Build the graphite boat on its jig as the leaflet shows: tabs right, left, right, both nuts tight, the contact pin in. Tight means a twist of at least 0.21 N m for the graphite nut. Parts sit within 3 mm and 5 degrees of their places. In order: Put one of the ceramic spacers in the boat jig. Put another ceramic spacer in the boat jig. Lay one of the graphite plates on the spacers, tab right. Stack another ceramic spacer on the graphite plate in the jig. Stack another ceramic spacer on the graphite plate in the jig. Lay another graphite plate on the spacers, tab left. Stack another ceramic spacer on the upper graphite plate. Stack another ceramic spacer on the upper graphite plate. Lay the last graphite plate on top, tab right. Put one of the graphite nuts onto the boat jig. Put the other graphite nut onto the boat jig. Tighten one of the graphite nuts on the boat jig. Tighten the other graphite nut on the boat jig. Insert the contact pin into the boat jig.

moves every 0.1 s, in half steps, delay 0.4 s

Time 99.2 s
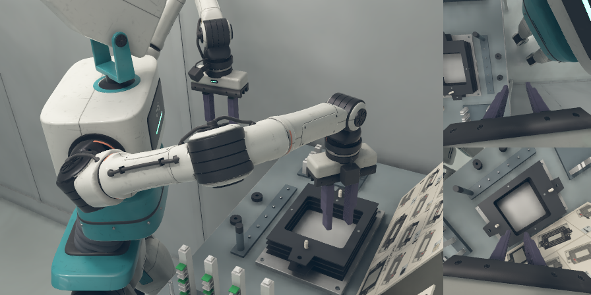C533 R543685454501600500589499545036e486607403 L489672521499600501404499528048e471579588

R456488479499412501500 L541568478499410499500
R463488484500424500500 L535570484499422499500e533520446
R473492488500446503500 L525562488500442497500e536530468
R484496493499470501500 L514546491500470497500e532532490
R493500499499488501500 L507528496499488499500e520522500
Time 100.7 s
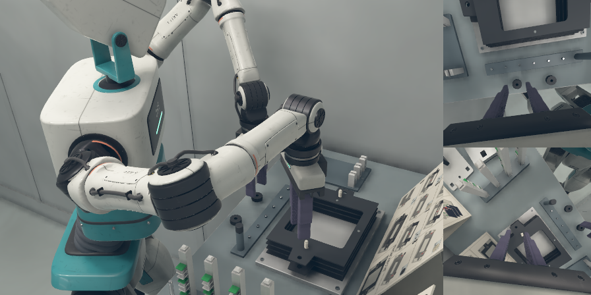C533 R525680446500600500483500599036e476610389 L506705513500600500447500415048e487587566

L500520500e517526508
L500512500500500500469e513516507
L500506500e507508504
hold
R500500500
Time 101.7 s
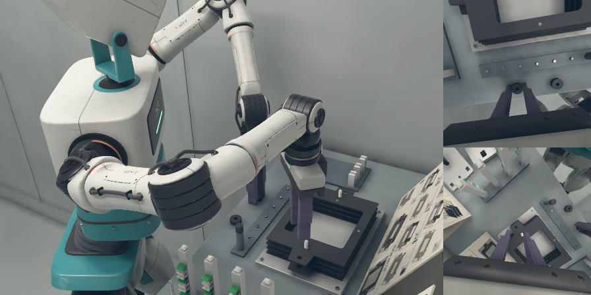C533 R525680446500600500483500599036e476609389 L506712513500600500447500415029e493596569

R474514536500554500500 L500450500
R461520551500576500500 L504430499500496500500
R454522561500588500500 L514420494500480500500
R453524566501594499500e513472535 L531420488500460500500
R453524566503596500500e512468542 L549432478501436501500
R453524566501596501500e516470546 L563450472501416501500
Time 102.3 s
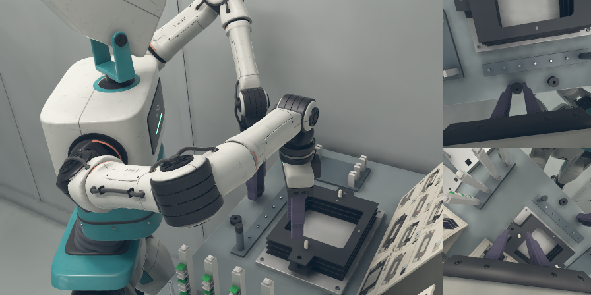C533 R519683454500600499522501598048e478608392 L506702513500600500448500415029e490591573

R453526566501596501500e518470553 L569472469500408500500
R451526564501596499500e515468559 L572488469500406497500e515510453
R451524564501596499500e512468565 L572498469500406497500e529532464
R454524564503596500500e511468572 L573502471499406499500e533542468
R457528561501590501500e507470576 L573502471500404500500e531544463
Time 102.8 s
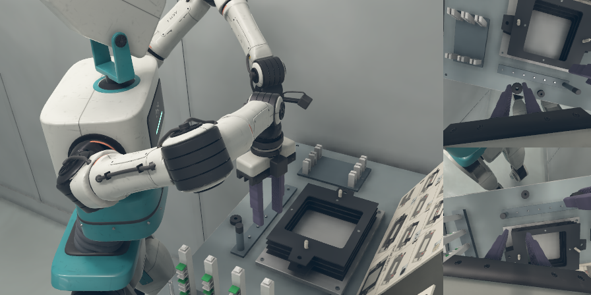C533 R507689470500600499586500551048e483599405 L518686508499600500501500400029e486587566

R460532553501580501500 L572500469501404499500e528546457
R472536537503556500500 L570500468500406497500e528550454
R483538523503532500500 L572500469500408497500e525556454
R493526510501516501500 L565502474501416499500e518558453
L552502478501430499500e512552450
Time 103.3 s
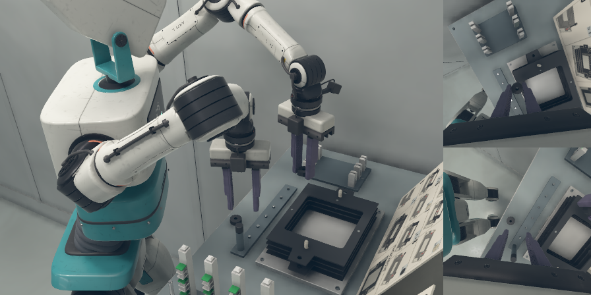C533 R493698489500600499592500460048e485591426 L540685499499600500585501447029e495598555

R500502500 L534502485500456497500e507534467
L517502491500478497500e503518486
L507504498
L503506500
L500506500
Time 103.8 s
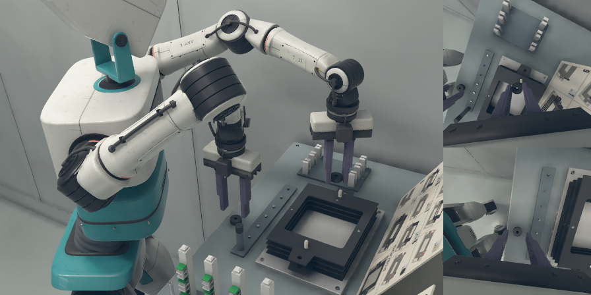C533 R491703491500600500584500446048e487591431 L555686493499600500599501513029e500612543

L500506500
hold
L500502500
hold
hold
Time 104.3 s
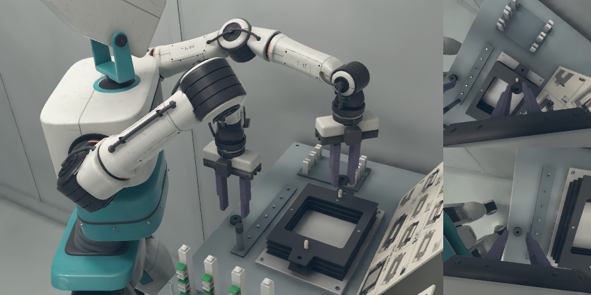C533 R491703492500600500585500447048e487591431 L556687492500600500599500517029e500613542

R500504500
R500510500
R500518500
R500526500
R500530500
R500528500
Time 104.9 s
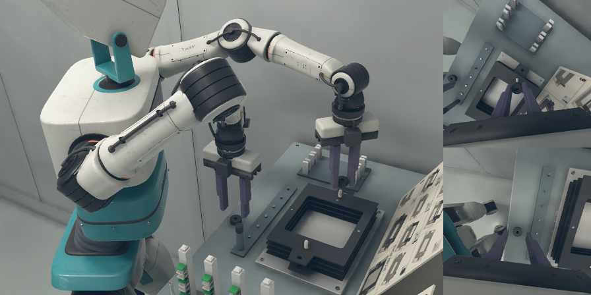C533 R491704491500600500585500447048e487592432 L556687492500600500599500517029e500614542

R500520500
R500512500501500499469
R500506500
R500502500
hold
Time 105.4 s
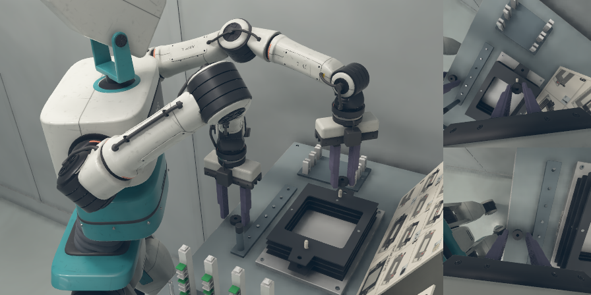C533 R491711491499600500585500447048e490595435 L556687492500600500599500517029e500614542

hold
hold
R500498500
R500488500
R500474500
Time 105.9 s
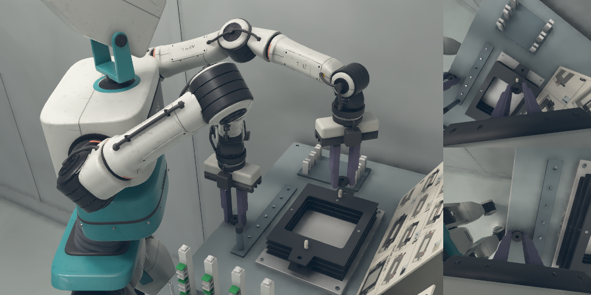C533 R491712491500600501585500447028e490595435 L556687492500600500599500517029e500614542

R500450500
R503430497499494501500
R513420487499478501500
R525420477500460500500
R539432463500436500500
R550448451497416500500e492522434
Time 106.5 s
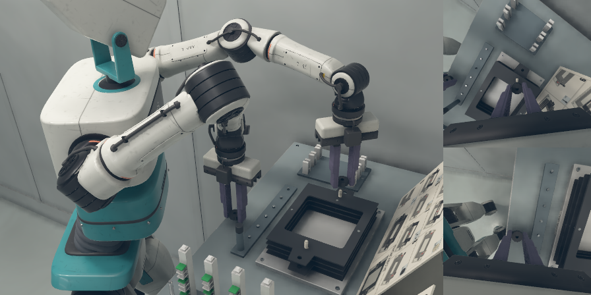C533 R491702491500600500586500448028e486591430 L556687492500600500599500517029e500614542

R556472445497408500500e499532441
R557490444497406500500e503540445
R559498443499404499500e504542450
R557502444500404500500e501542456
R557502444500404500500e499538463
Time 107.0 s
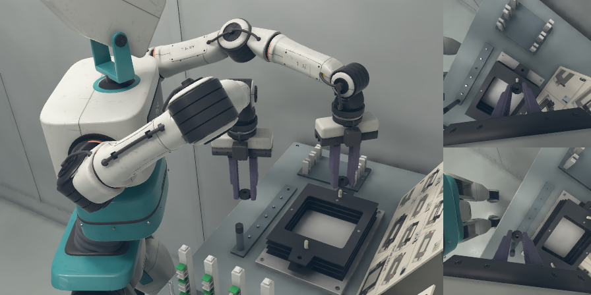C533 R501686482500600501600500500028e483595411 L556687492500600500599500517029e500614542

R557500444499404499500
R557500444499404499500
R556500445499406499500
R550500451499416499500e498522484
R540500461499430499500e498514490
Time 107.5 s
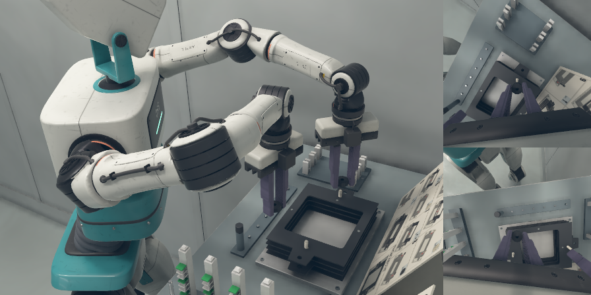C533 R517685467499600501561500579028e484607399 L556687492500600500599500517029e500614542

R527502476499454499500e500508494
R514504488499476499500
R504506496
R500506500
R500506500
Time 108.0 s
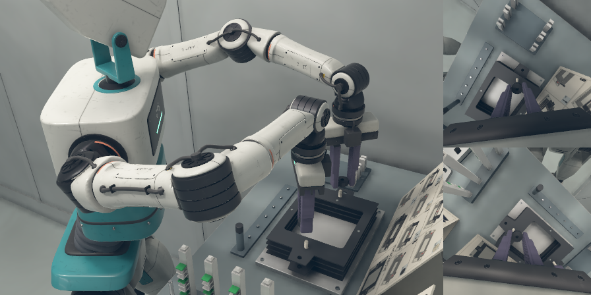C533 R530685454500600500490500599028e484613395 L556687492500600500599500517029e500614542

R500506500
hold
hold
hold
R497502500 L500502503
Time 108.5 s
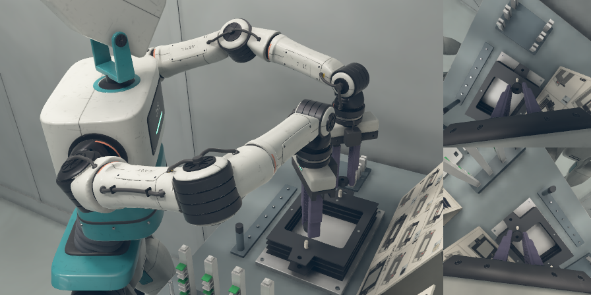C533 R531687453500600500483500599028e484613395 L556687492500600500599500517029e500614542

R497506500 L501506504
R494512500 L500510506
R491514497 L499514510
R491514497 L499514510
R493514499 L499514507
R496516499 L501516504
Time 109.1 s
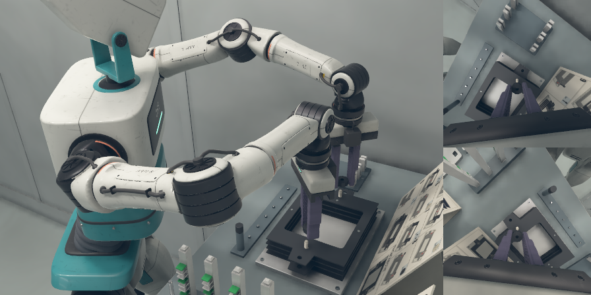C533 R530689453500600500483500599028e484614395 L556689493500600500599500517029e500614543

R499516499 L501516501
R500516500 L500514500
R499514501 L500516500
R499516501 L500518500
R500520500 L500518500
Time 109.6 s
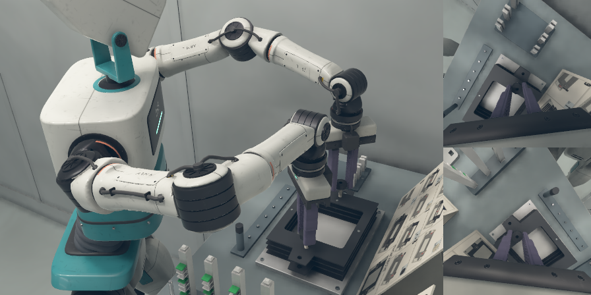C533 R529692452500600500483500599028e483616393 L556692495500600500599500517029e501615545

L500512500
hold
hold
R497500500501526501500 L500502500500526500500
R497500500501554501500 L500502500500554500500
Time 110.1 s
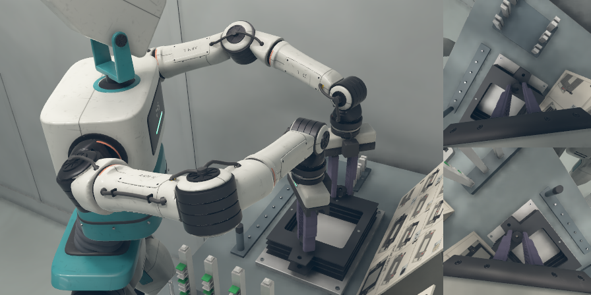C533 R529697452500600500483500599028e484618393 L556697495500600500599500517029e502616545

R497500500501578501500e497486503 L500502500500578500500
R497500500501596501500 L500502500500594500500
R497500500500602500500 L499502499500602500500
R497500500500604500500 L499502499500604500500
R497500500501604501500e497484506 L497502500500604500500
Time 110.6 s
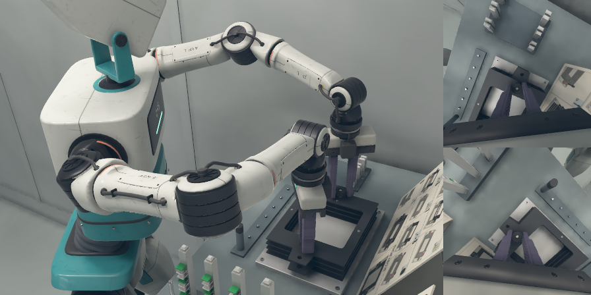C533 R529697452500600500519500598028e484616394 L556697495500600500598500481029e502617546

R496500501501604501500 L497502500499604501500
R497500503500604500500 L499502499499604501500
R497500503500604500500e499484507 L499502499500604500500
R497500503501604501500 L499502499500604500500
R497500503501604501500 L499502499500604500500
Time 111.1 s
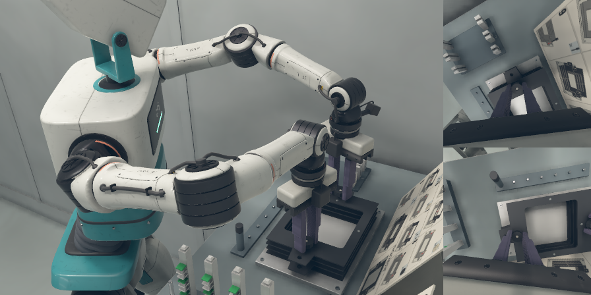C533 R529697452500600500592500540028e483613395 L555697495500600500539500408029e503620548

R497500503503604500500e496482507 L499502499500604500500
R497500503501604499500 L497502500500604500500
R497500503500604500500 L497502500500602500500
R496500501501604501500 L497502500500602500500
R497500503501604501500e500498503 L499502499500604500500
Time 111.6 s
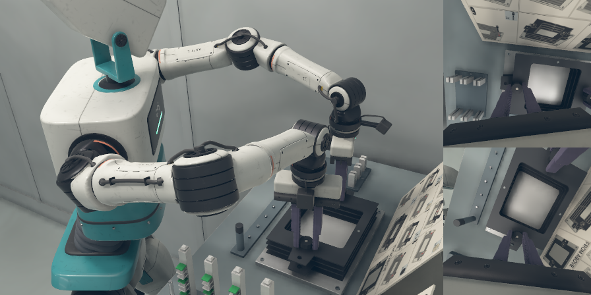C533 R529697453500600500589500454028e483609397 L555697495500600500454500411029e504622549

R497500503501604501500 L497502500501604501500
R497500503501604501500 L497502500501604501500
R497500503501604501500e501504499 L497502500500604500500e504502499
R497500503501606501500 L497502500499602501500
R499500504503606500500e501504499 L497502500501602501500
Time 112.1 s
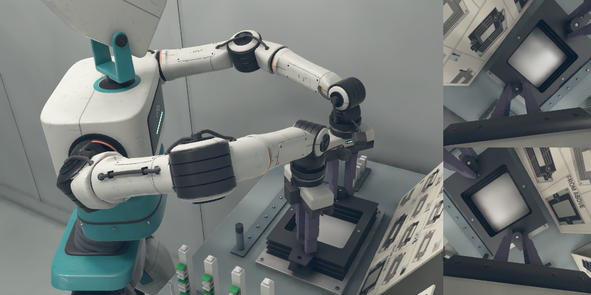C533 R529697452501600500512500401027e482606398 L556697495500600500401500489029e505625550

R499500504503604500500 L497502500500604500500
R499500504503604500500e499496501 L497502500499604501500
R499500504501604499500e501508496 L497502500501602501500
R500500503501600499500 L497502500501600501500
R500500503503586500500 L499502501501586501500
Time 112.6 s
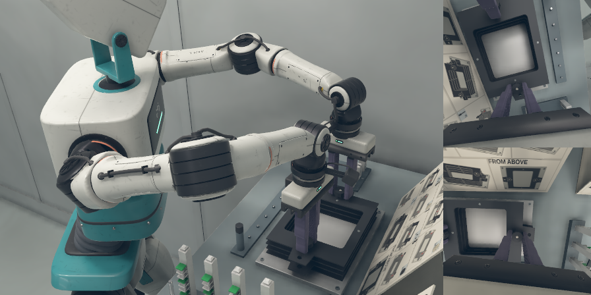C533 R529697452500600499418500443027e483606399 L556697495501600500444500583029e505626551

R500500503501568499511 L499502501501566501510
R500500503501542499500 L499502501501542501509
R500500503501520499500 L499502501500520500500
R500500503501508499500 L500500500500506500500
R501500501
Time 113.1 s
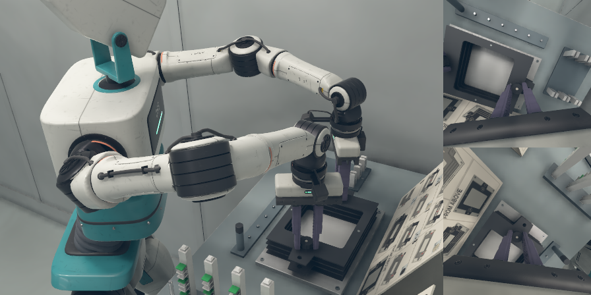C533 R529697452500600499403500524027e482605399 L556697495500600500524500597029e505628550

hold
L500500500500500500500
hold
hold
R500500500500472500500 L500500500500472500500
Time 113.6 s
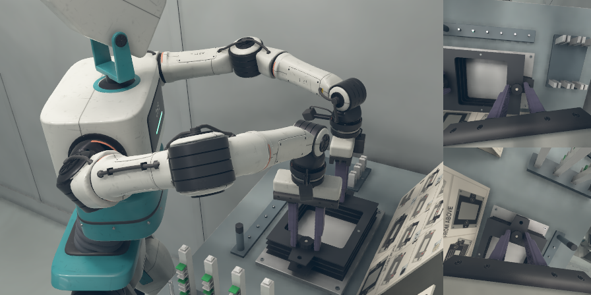C533 R529697453500600500406500533038e482605399 L556697495500600500533500595038e505628550

R500500500500442500500 L500500500500442500500
R500500500500418500500 L500500500500418500500
R500500500500402500500 L500500500500402500500
R500500500500396500500 L500500500500396500500
R500500500500394500500 L500500500500394500500e499488496
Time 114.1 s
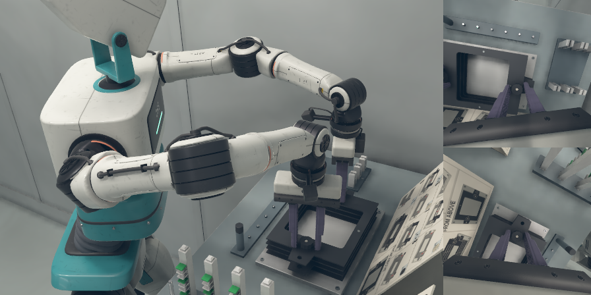C533 R529697453500600500401500512038e482606398 L556697495500600500512500599038e505628551

R500500500500394500500 L500500500500394500500
R500500500500394500500e501510496 L500498500500394500500
R500500500500394500500 L500498500500394500500
R500498500499394499500 L499500499500394500500
R500500500500394500500 L499500499500394500500
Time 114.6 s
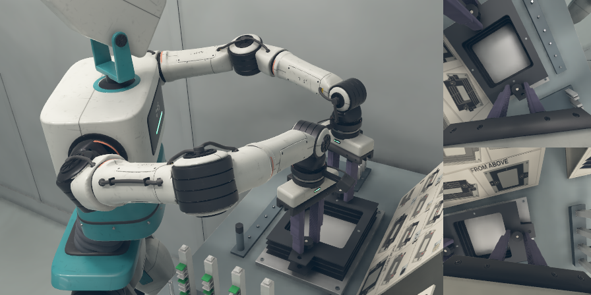C533 R529697453500600500434500424038e483611396 L556697495500600500424500566038e505626550

R499500501500394500500 L500500500500394500500
R500500500500394500500e500510494 L500500500500394500500
R500500500500394500500 L500500500500394500500
R500500500500394500500 L500498500500394500500
R500500500500394500500e501508499 L500498500500394500500
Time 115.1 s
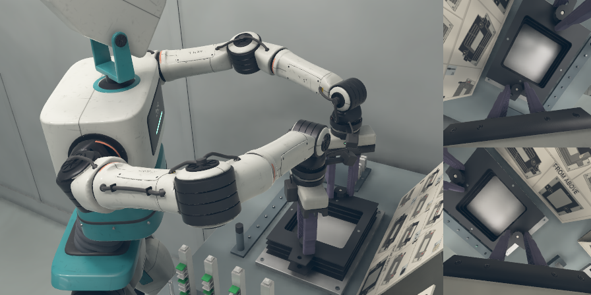C533 R529697453500600500529500404038e484615394 L556697495500600500404500471038e504624549

R500500500500394500500 L500500500500394500500e496484496
R500498500500394500500 L500500500501394499500
R500500500500394500500 L500498500501394499500
R500500500500394500500 L500500500500394500500
R500500500500394500500 L499500501500394500500
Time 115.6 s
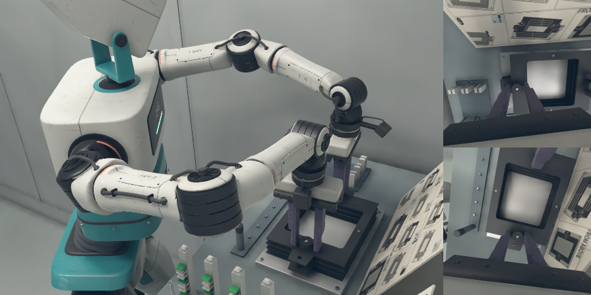C533 R529697453500600500597500474038e484618393 L556697495499600500474500403038e504622548

R500500500500394500500e500502500 L500500500500394500500
R499500499500394500500 L499500499500394500500
R500498500500394500500 L500500500500394500500
R500500500499394501500 L500498500500394500500
R500500500499396499500 L500498500500396500500
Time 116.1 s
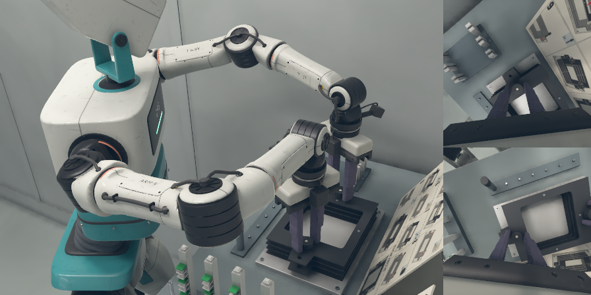C533 R529697453500600500573500568038e484621392 L556697495500600500568500427038e503619548

R500500500500410500500 L499500501501412501500
R500498500500430500479e500500500 L499500499500432500479
R500500500500458500500 L500500500500456500500
R499500501500480500500 L500500500500478500500
hold
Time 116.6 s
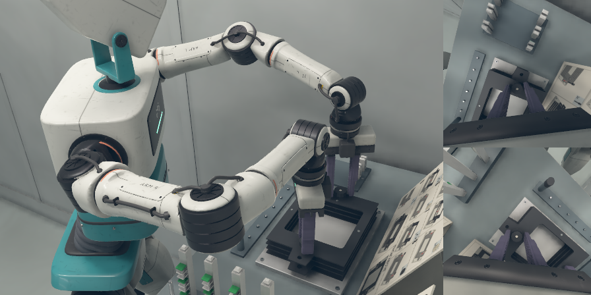C533 R529696452500600500486500599038e485624392 L555697495500600500599500514038e502617546

hold
R500500503500500500500
hold
hold
R500500503500528500500 L499500499500528500500
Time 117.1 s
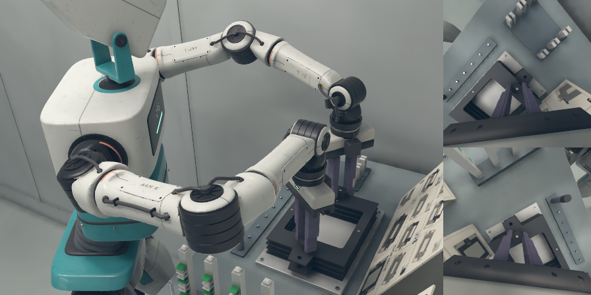C533 R529696452500600500465500594028e485624392 L556696495500600500594500535028e502616546

R500500503500558500500 L499500499500560500500
R500500503500584500500 L499500499500584500500
R500500503500600500500e499488501 L499500499499598501500
R499500501500606500500 L499500499499606501500
R499500501500608500500 L499500499500608500500
R499500501500606500500 L497500500500606500500
R500500500500606500500e497484503 L497500500499606501500
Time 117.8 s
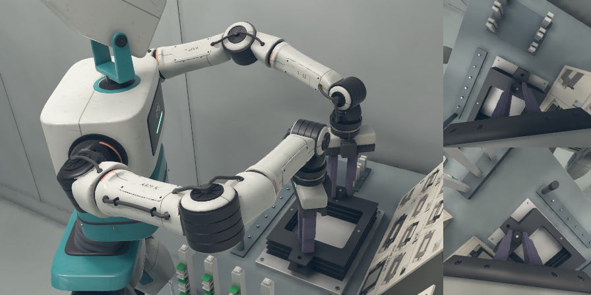C533 R529696452500600500512500599028e485622392 L556697495500600500599500488028e502618547

R500500500500606500500 L497500500499606501500
R500500500500606500500 L497500500499606501500e501504501
R499500501500606500500 L497500500500606500500
R499500501500606500500 L497500500500606500500
R499500501500606500500e499490501 L497500500500606500500
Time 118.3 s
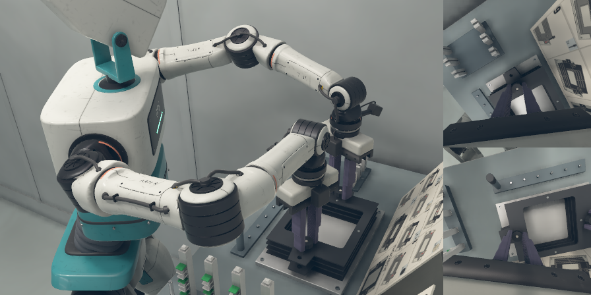C533 R529697452500600500595500533028e484619393 L556697495500600500533500405028e503621549

R499500501501606499500 L497500500501606501500
R499500501500606500500e497484503 L497500500500606503500
R499500501500606500500 L497500500499606501500
R499500501500606500500 L497500500500606500500
R499500501500606500500 L497500500500606500500
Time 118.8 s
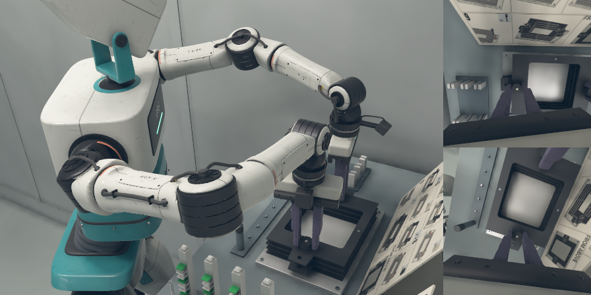C533 R529697452500600500578500437028e484617393 L556697495501600500437500422028e504622549

R499500501500606500500e497484506 L497500500500606500500
R499500501500606500500 L497500500500608500500
R499500501500606500500 L497500500501608501500
R499500501500606500500e496480507 L497500500501606501500
R499500501500606500500 L497500500500606500500
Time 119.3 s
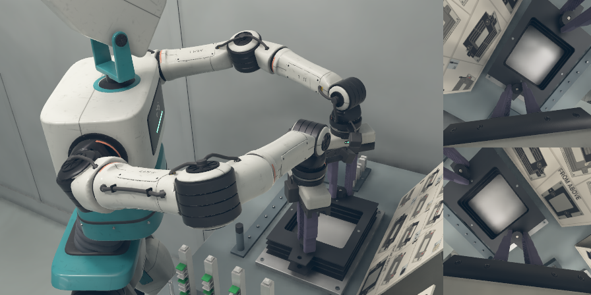C533 R529697452500600500498500400028e484613395 L556697495500600500400501501028e505624550

R499500501500606500500 L499500501499606501500
R499500501500606500500 L499500501500606503500
R499500501500604500500 L500500500500602500500
R499500501500588500500e496480510 L500500500500588500500
R499500501500570500511 L500500500500570500511
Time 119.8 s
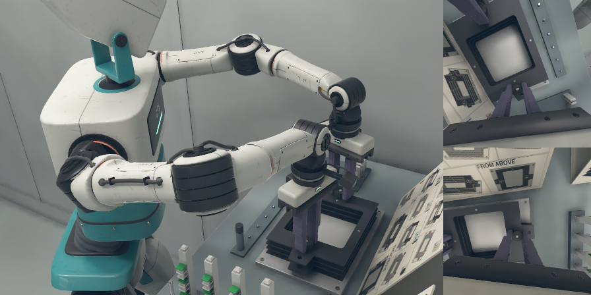C533 R529697452500600500414500449027e483609397 L555697495501600500449500586027e505627551

R499500501500544500500 L500500500500544500500
R499500501500520500500 L500500500501520501500
L500500500500506500500
L500500500500502500500
hold
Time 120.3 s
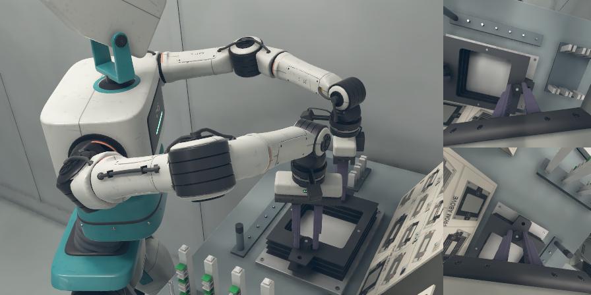C533 R529697452500600500404500527027e482605399 L555697495500600500527500596027e505628551

hold
hold
hold
R500500500500474500500 L500500500500472500500
R500500500500442500500 L500500500500442500500e499490499
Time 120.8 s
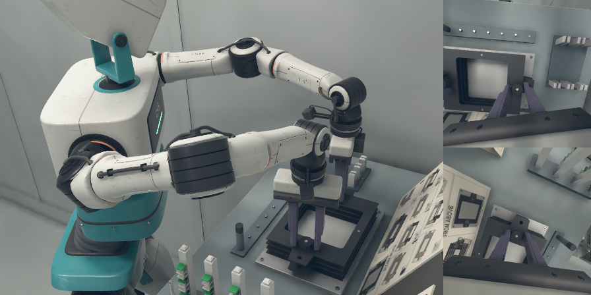C533 R529697453500600500405500532038e482605399 L555697495500600500532500595038e505628551

R500500500500418500500 L500500500500418500500
R500500500500402500500 L500500500500402500500
R500500500500396500500 L500500500500394500500
R500500500500394500500e503516491 L500500500500394500500
R500500500500394500500 L500500500500394500500
R500500500501394499500 L500500500500394500500
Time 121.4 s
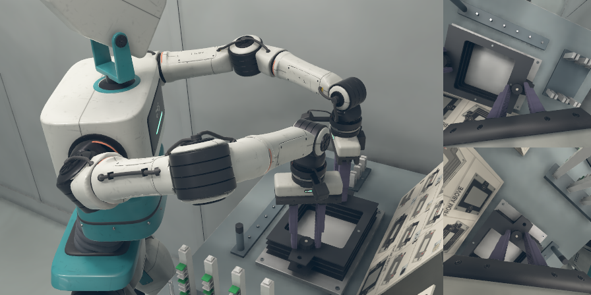C533 R529697453500600500403500474038e483608397 L555697495500600500475500597038e505627551

R501502499500394500500e500510494 L500500500500394500500
R501500499500394500500 L500500500500394500500
R499500501500394500500 L500500500500394500500
R499500501500394500500 L500500500500394500500
R500500500500394500500 L500500500500394500500
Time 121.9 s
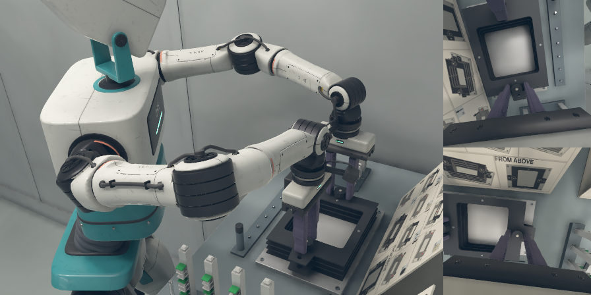C533 R529697452500600500470500404038e483613395 L555697495500600500404500530038e505625550

R500500500500394500500e501508496 L500500500500394500500e497488494
R501500499500394500500 L501500499500394500500
R501500499500394500500 L500500500500394500500
R500502500500394500500 L500500500500394500500
R499500501500394500500e500508497 L500500500500394500500
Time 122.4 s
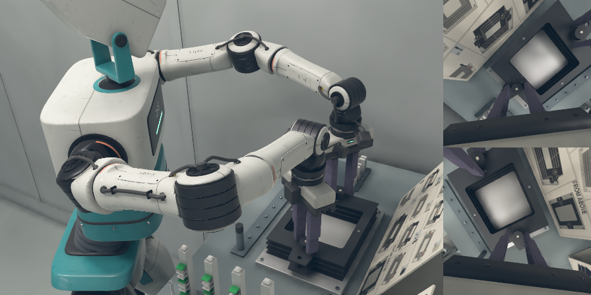C533 R529697453500600500557500418038e484616394 L555697495500600500418500443038e504623550

R500500500500394500500 L500500500500394500500
R500500500500394500500 L500500500500394500500
R500500500500394500500e501508499 L500500500500394500500
R500500500500394500500 L500500500501394501500
R500500500500394500500 L500500500501394501500
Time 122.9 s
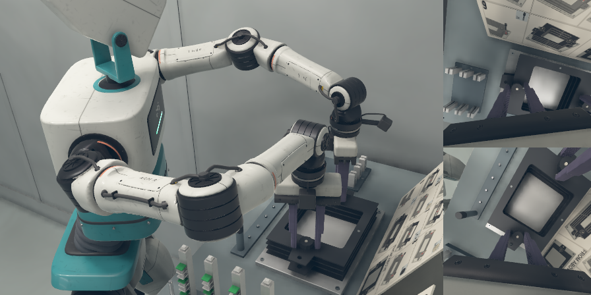C533 R529697453500600500600500505038e484620393 L555697495500600500505500400038e504621549

R500500500500394500500 L500500500500394500500e494482492
R500500500500394500500 L500500500501394499500
R500500500500398500500e501502501 L500498500500398500500
R501500499500412500500 L500500500500412500500
R500500500499430499479 L499500501500430500479
